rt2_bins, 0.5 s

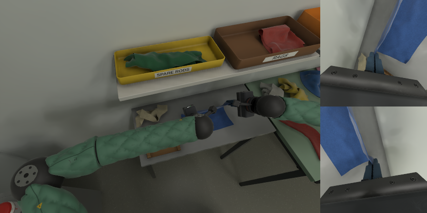R 750 -202 106, 63 17 -76, 77 -5 63, 2. L 734 22 106, 65 -9 -76, -76 -17 -63, 2. Base. Camera 417 211 748, 52 -9 -85, -21 -98 -3

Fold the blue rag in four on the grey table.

0 109 123 106 125 135 134 255 105 124 106 133 135 131 255 128 128 128
